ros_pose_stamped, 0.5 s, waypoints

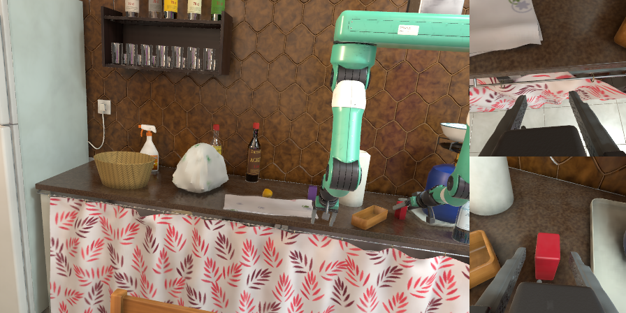R 435 -169 53, 78 24 -57, 29 -96 0, 62. L 188 199 41, 53 0 -85, 0 -100 0, 60. Base. Camera -1113 352 602, 96 16 -25, 18 -98 7
right_pose: {position: {x: 0.4352, y: -0.1694, z: 0.0532}, orientation: {x: -0.876, y: -0.132, z: -0.458, w: 0.070}}
right_gripper: {position: 0.0616}
left_pose: {position: {x: 0.1881, y: 0.1995, z: 0.0405}, orientation: {x: -0.961, y: 0.000, z: -0.275, w: 0.001}}
left_gripper: {position: 0.0595}
base: {forward: 0.0000, left: 0.0000, turn_left: 0.000}

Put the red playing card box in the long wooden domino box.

right_pose: {position: {x: 0.4325, y: -0.1705, z: 0.0490}, orientation: {x: -0.877, y: -0.131, z: -0.458, w: 0.070}}
right_gripper: {position: 0.0566}
left_pose: {position: {x: 0.1880, y: 0.1995, z: 0.0404}, orientation: {x: -0.961, y: 0.000, z: -0.275, w: 0.001}}
base: {forward: 0.0000, left: 0.0001, turn_left: 0.000}
